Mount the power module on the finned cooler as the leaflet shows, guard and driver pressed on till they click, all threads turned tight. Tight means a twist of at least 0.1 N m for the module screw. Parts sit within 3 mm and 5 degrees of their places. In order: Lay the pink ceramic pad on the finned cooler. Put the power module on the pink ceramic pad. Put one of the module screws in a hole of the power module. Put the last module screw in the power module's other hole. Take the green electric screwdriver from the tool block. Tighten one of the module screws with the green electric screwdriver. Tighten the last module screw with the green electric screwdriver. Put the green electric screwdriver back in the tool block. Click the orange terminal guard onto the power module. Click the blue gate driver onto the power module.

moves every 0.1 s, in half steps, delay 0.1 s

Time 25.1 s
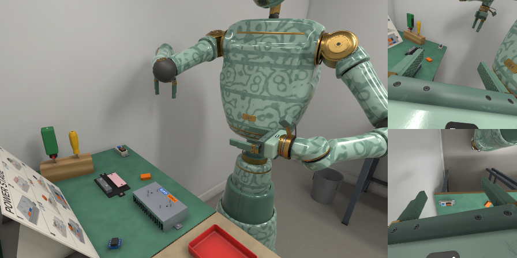C522 R468572543499600500581501441110e476529472 L544570414425507565565494576110e653557400

hold
L500496492496500499500
L502490478488502497500
L504484457479502494500
L505476439471502494500
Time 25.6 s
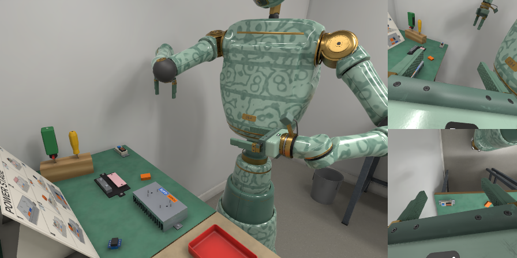C522 R468572543499600500581501441110e476529471 L544569409425514565566499575110e653554396

L510470424467500492500
L514464417465498490500
L519458412465494490500
L525452407465490492500
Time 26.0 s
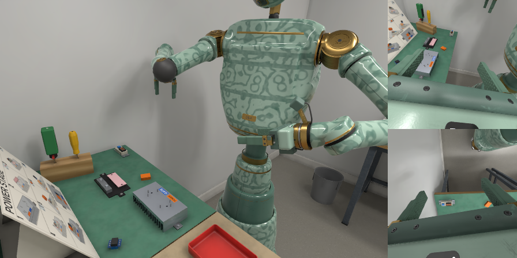C522 R468572542499600500581501441110e476529471 L547561391426535558565514575110e654542388

L531446407467488492500
L534444410471488494500
L534446418474486495500
L533450430478486498500
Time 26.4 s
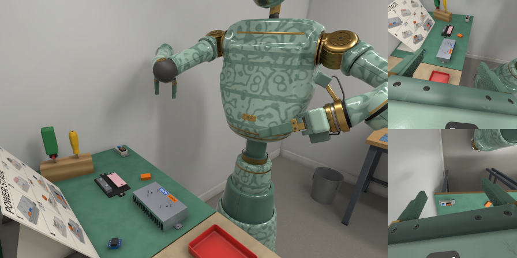C522 R468572542499600500581501441110e476529471 L554550372424550542559527576110e658531384

L528458446484490497500
L519470462488492499500
L510484480
hold
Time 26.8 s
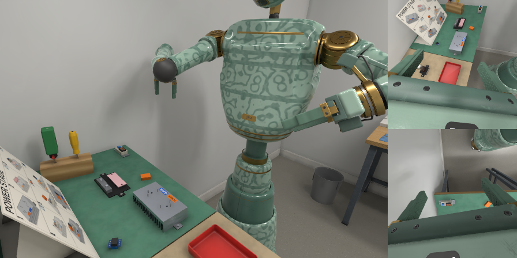C522 R468572542499600500581501441110e476529471 L558543363422554532555534576110e661526384

L500498500
hold
hold
B502502497
B506508489
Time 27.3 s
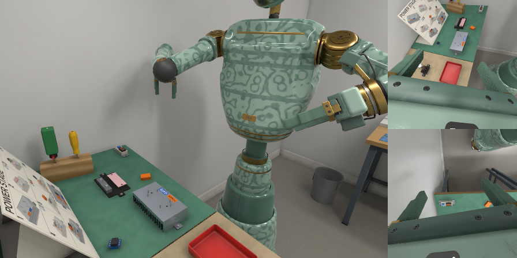C522 R468572543499600500580501441110e476529471 L558543363422554532555534576110e661526383

B511517478
L502502494500500500500 B517525467
B523531458
B526536452
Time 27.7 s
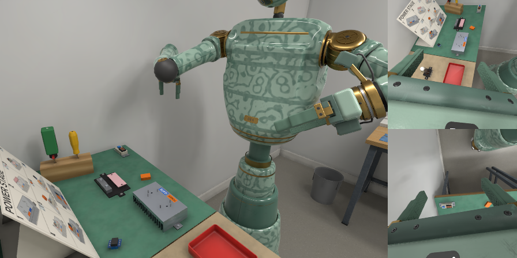C522 R476572542499600500575501434110e478529470 L550543354425554539562534571110e654526366

B529539447
B530540445
B530540445
B528539448
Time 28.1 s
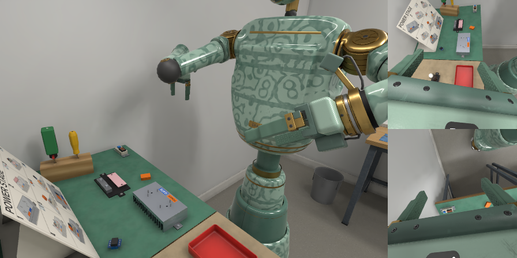C522 R491572538499600500563501422110e482529467 L533543341433554551572534560110e638526336

B526535453
B522529460
R500500504 B516523469
B510515480
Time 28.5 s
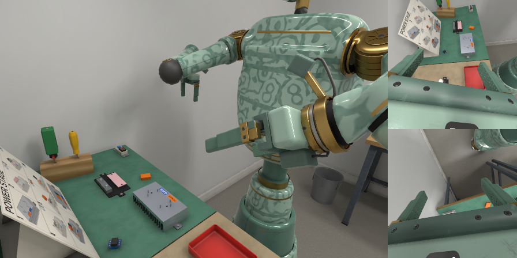C522 R501572533500600501553501415110e484529464 L519544333440554559579534551110e623526315

B504506491
hold
hold
hold
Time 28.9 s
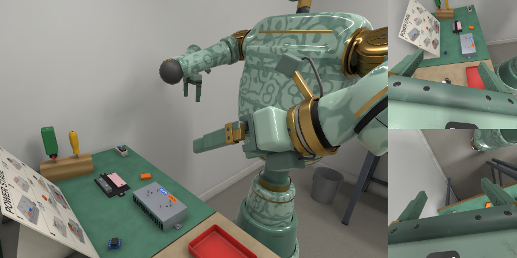C522 R503572533500600500552501414110e484529464 L518543333440554559580534549110e621526313

hold
hold
R500506500e500506500 L500506502e500506500
R500518502e496518500 L500518502e500520498
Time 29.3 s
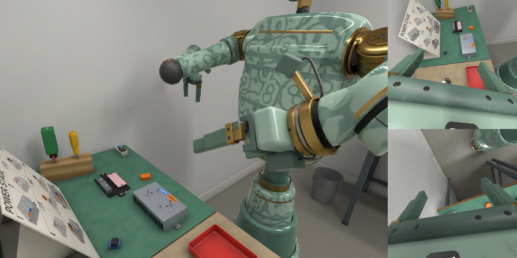C522 R503573533500600501552501414110e484529464 L518544332440554559580534550110e621526313

R500532500e494532501 L500532500e500534498
R500542500e494542501 L500544498e500544498
R500550500e496548500 L500552500e500544498
R500546502e494546501 L500546500e500542498
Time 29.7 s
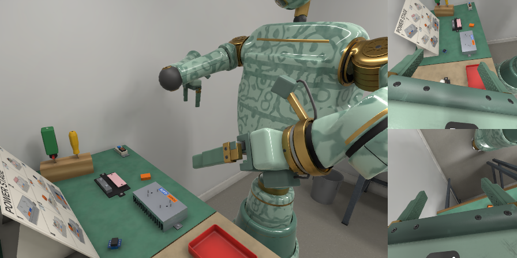C522 R503582533500600501552501415110e483538464 L518553332440554560580534550110e621535312

R500540502e492542501 L500540500500500500500e500540496
R500538500e490538501 L500538500e500540496
R502540498e490540501 L500542500e500540496
R502538500e488538501 L500538500e500540496
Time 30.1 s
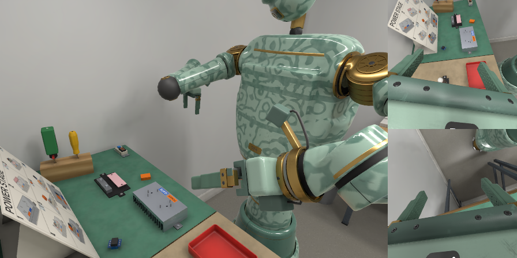C522 R503591533500600501552501415110e481547465 L518562332440554559580534550110e621543312

R500538502e488536503 L500536502e500540496
R500538502e488536503 L502536502e500538496
R500536500e488536501 L502536502e502536496
R500536500e488536501 L500536500e499538494
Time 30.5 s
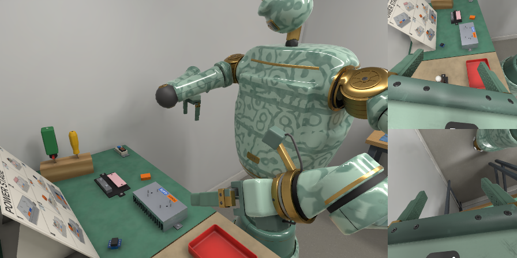C522 R503599533500600501552501414110e479555466 L518570332440554559580534550110e621552311

R500536500e486536504 L500536500e499538494
R500536500e485534506 L502536502e501538494
R502530502e481526508 L502528502e501538494
R502518502e485514508 L502516500e500526496
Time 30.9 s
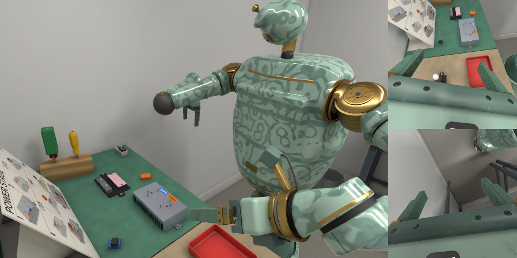C522 R503606533500600501552501415110e475562467 L518578332440554559580534550110e621560310

Re492502503
L502498502
hold
hold
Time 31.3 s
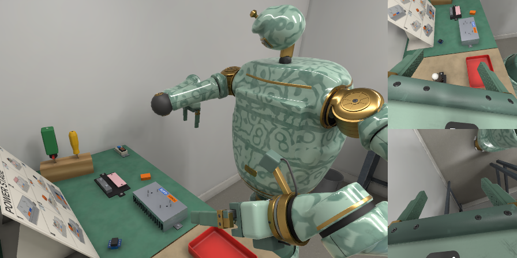C522 R503607533500600501552501414110e474562467 L518578333440554559580534550110e621561309

hold
hold
R498494502500502500500
R495484507502506500500
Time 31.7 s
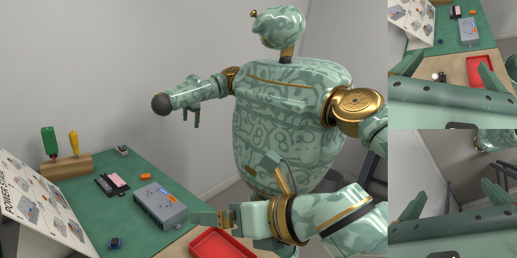C522 R503607533500600501551501414110e474562467 L518578332440554559580534550110e621561309

R493474513504510502500
R492464519504514502500
R490452523506518501500
R491438527508524501500
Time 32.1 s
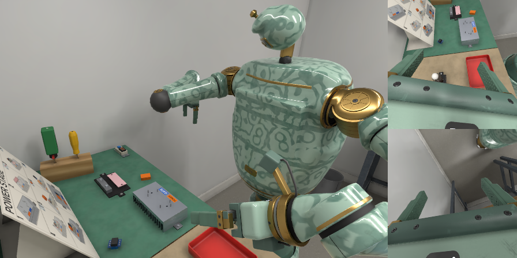C522 R501599537499600504542504410110e472557470 L518578333440554560580534550110e621561309

R493426529508530501500
R500416532510536501500
R510406533512540501500
R522394532514548500500
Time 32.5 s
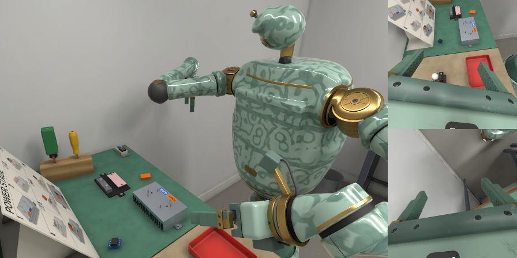C522 R501581543500599512518511402110e470548475 L518578333440554560580534550110e621561309

R533386527514554502500e492436535
R547382521516560502500e496432537
R562380513516568500500e498436538
R575378504516574500500e501440544
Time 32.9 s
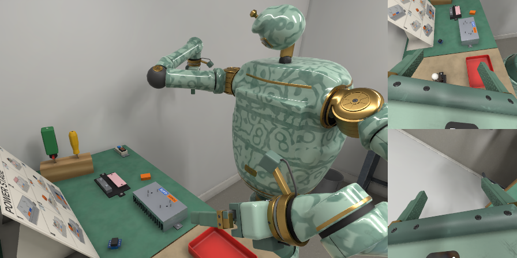C522 R510556548506597522474522406110e469534483 L518578332440554560580534550110e621561309

R587380488518580500500e507440546
R596384473518588500500e511440545
R600392457516592500500e515442549 Le500500500
R602400438516596500500e518448550
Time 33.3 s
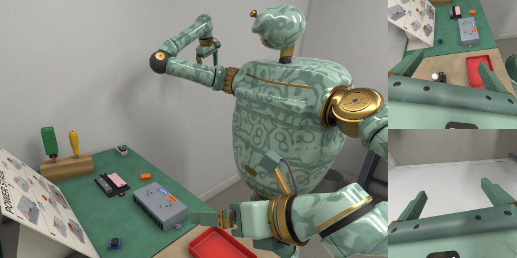C522 R530531542520595525425531442110e471520493 L518578332440554560580534550110e621561309

R598410423516600500500e520454554
R588420408514604500500e522458554
R577430397514604498500e524462550
R560442389512604497500
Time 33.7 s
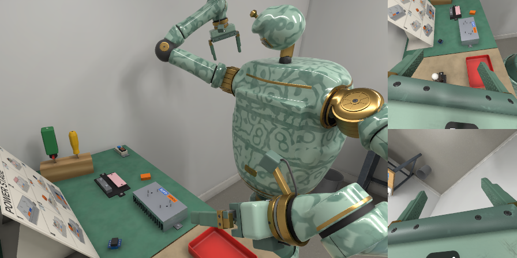C522 R549514523535592515406533513110e476510503 L518578333440554560580534550110e621561309

R541450383512602497500
R521458385510600497500
R506464389508598495500e525484548
R491470396505592493500e525490548
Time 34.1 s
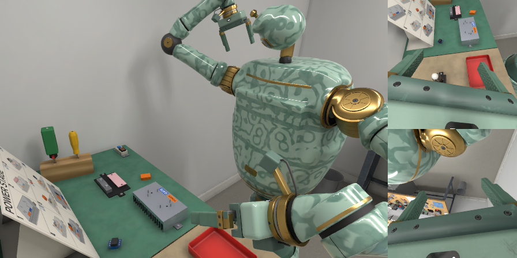C522 R554505499540591495441530575110e481505512 L518578332440554560580534550110e621561309

R478476406505586493500e523492542
R467482417505580493500e521496540
R460484430503572494500e518498534
R459488442501564494500e515500529
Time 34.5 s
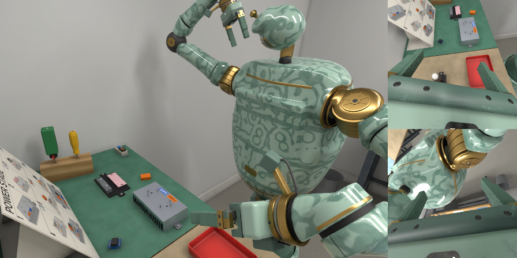C522 R547501481536590476494528596110e485504520 L518578332440554560580534550110e621561309

R460490452501554494500e515500525
R464492462502544496500e512500521
R469496473502536496500e510502517
R478498482500526498500e505502511 L500498500
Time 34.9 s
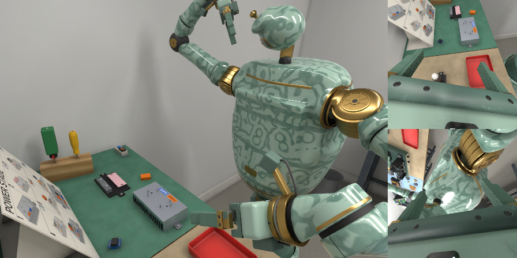C522 R539499472530590467527525593110e488504524 L518578332440554560580534550110e621561309

R487498491500516498500e503502508
R494498497
hold
hold
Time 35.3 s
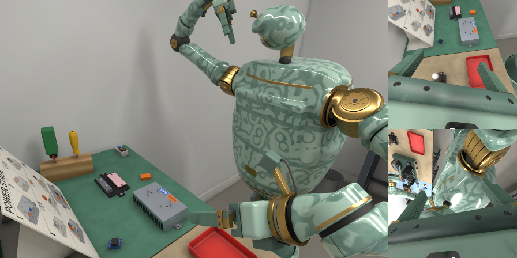C522 R537499471528589465534525591110e488504525 L518578332440554560580534550110e621561309

hold
hold
hold
R502498502
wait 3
R496510482502506502460
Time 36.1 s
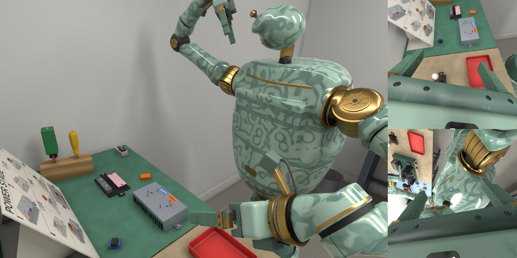C522 R538499471528589465534525591110e488504525 L518578332440554560580534550110e621561309

R492520461506514503460
R485532437513520505460
R477542422517526504464
R466554413521532506500
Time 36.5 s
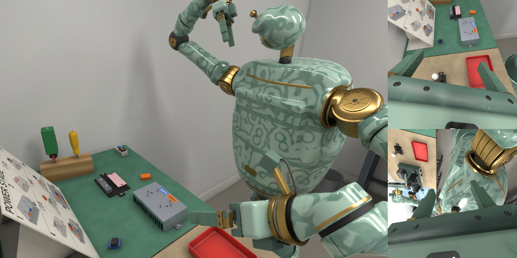C522 R534505459521593469546518587044e486501518 L518578332440554559580534550110e621561309

R458562408523534506500
R450570411523536508500
R444576416523536508500
R438580426523534508500
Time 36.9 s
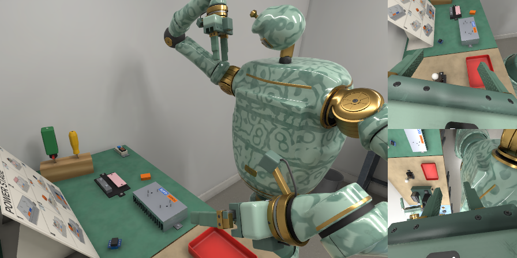C522 R524520440510598482566506575044e482498504 L518578332440554559580534550110e621561309

R431582437523532506500
R426586448523530506500
R421588456521526508500
R418590465519524508500
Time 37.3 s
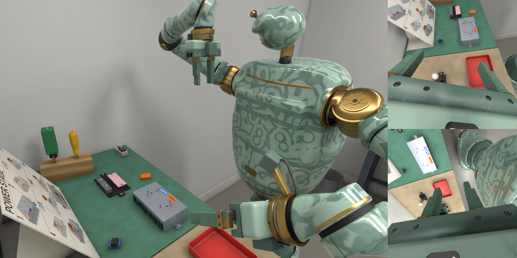C522 R509538429504600498580498559044e478502494 L518578332440554559580534550110e621561309

R415590475519522506500
R412590486519518506500
R411592494517516506500
R409592500515512504500
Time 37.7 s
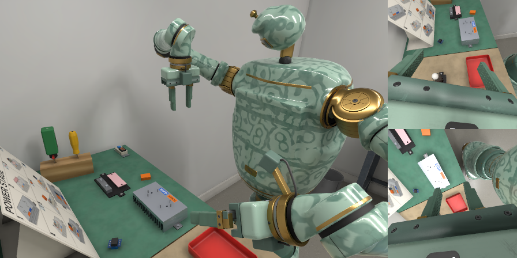C522 R490558425501599512588493547044e475509489 L518578332440554559580534550110e621561309

R410590506515510504500
R409590512515506506500
R409588518513504507500
R410588524511500505500
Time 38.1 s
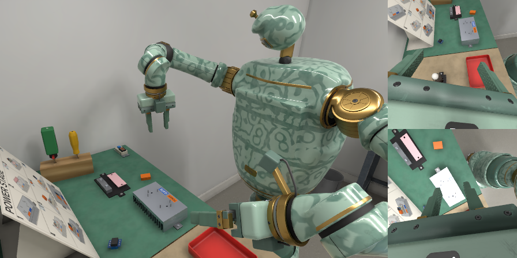C522 R471577427499597522591491541044e472517487 L518578332440554559580534550110e621561309

R411590528509498505500
R409590530507494505500
R411590532507492507500
R413590536505488508500
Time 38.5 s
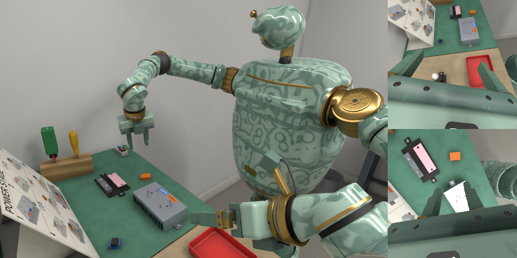C522 R452596433496596528589491544044e469526486 L518578332440554559580534550110e621561309

R416590537503482508500
R416594539499476510500
R422594537497470510500
R435588533495468511500e498546516
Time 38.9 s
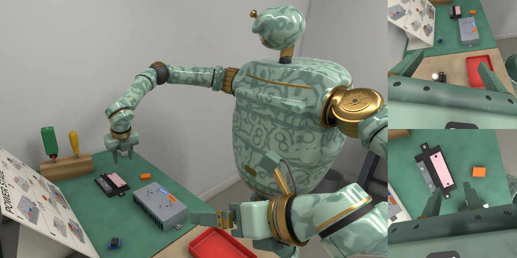C522 R435616440486595528581495558044e468537487 L518578332440554559580534550110e621561309

R449578526495472509500
R468560518495484507500
R485542510
R494522505
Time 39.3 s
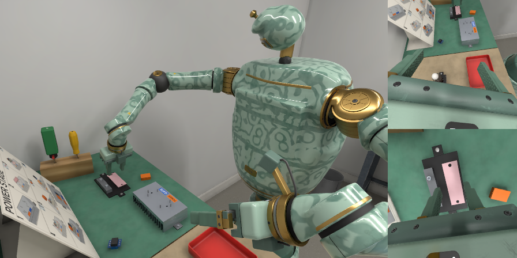C522 R428630444479595523573500568044e469545489 L518578332440554559580534550110e621561309

hold
hold
hold
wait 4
R498514504
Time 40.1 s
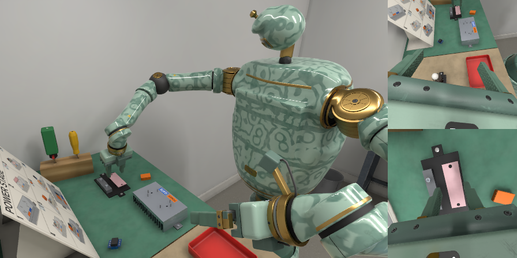C522 R427631444478595522573501568044e469545489 L518578332440554560580534550110e621561309

R497528508
R499534508
R500530504
R500516502500500500500
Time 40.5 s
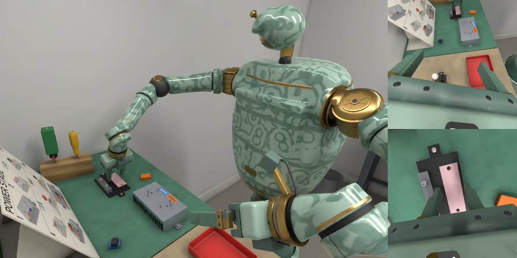C522 R427637445478595522573500568044e469549488 L518578332440554560580534550110e621561309

hold
hold
R500500500500500500488
hold
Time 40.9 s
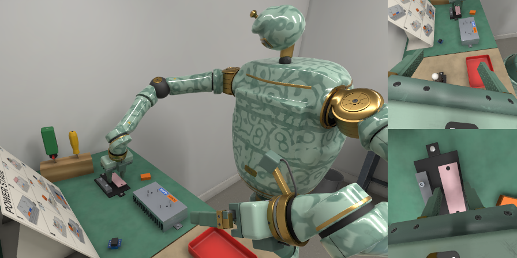C522 R427638445479595522573500568035e469550488 L518578332440554560580534550110e621561309

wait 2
R502496502
R502480502
R502460498
R517438486
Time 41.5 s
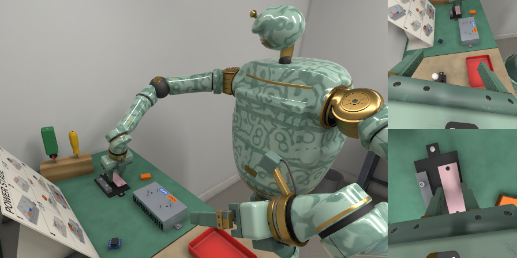C522 R427635445479595522573500568035e469547489 L518578332440554560580534550110e621561309

R535426474
R558432459
R576448445
R588462436
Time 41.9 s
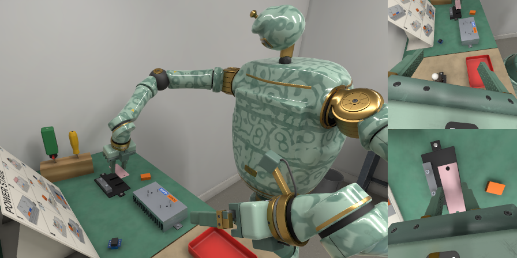C522 R436622439478595522573501568035e468539488 L518578332440554560580534550110e621561309

R589474434
R591482432500500498500e504486443
R593488431
R593494433
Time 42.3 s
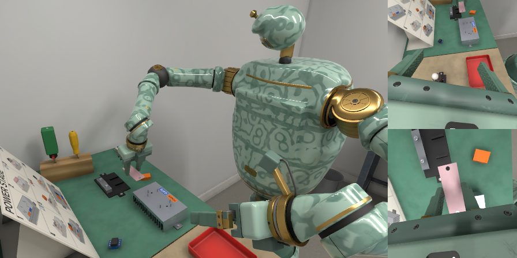C522 R455616424478595522573501568035e469536477 L518578332440554560580534550110e621561309

R591504436
R580520441
R565534453
R539538472
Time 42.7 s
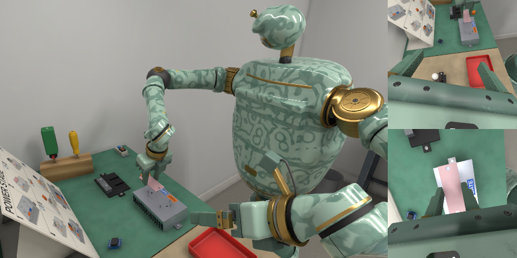C522 R473619411479595523573500568035e472540463 L518578332440554560580534550110e621561309

R517536490
R504522500
hold
hold
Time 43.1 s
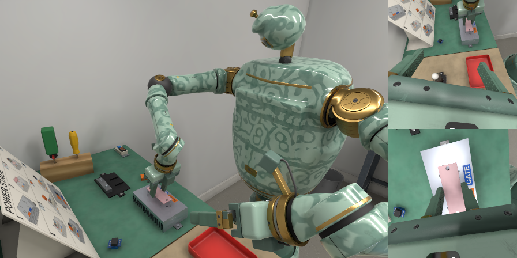C522 R476625409479595522573500568035e473544461 L518578332440554560580534550110e621561309

R500504498
R500510498
R502514500
R502516500
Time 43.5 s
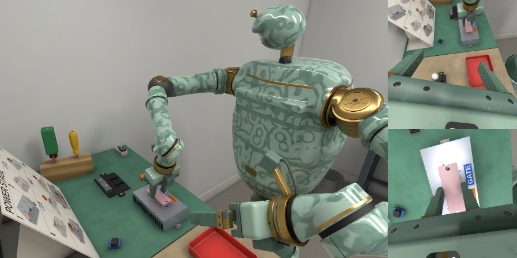C522 R476627408479595522573500568035e473545460 L518578332440554560580534550110e621561309

R500516500
R500516500
hold
hold
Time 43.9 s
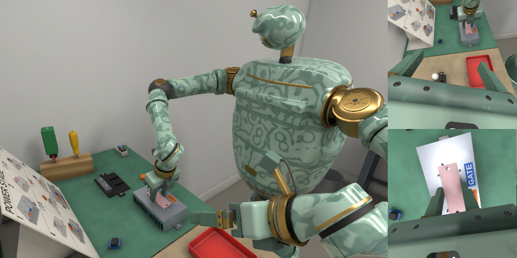C522 R476630408479595522573500568035e474547460 L518578332440554560580534550110e621561309

hold
R500500502500500500511
hold
hold
hold
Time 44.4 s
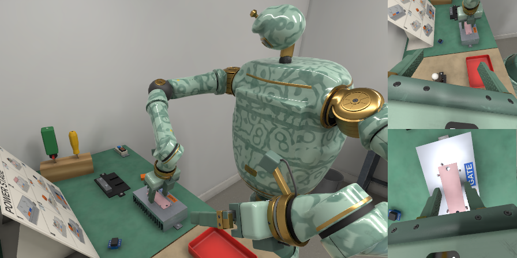C522 R476630408479595522573500568046e474547460 L518578332440554560580534550110e621561309

R500492500
R500476500
R492462515
R476458541
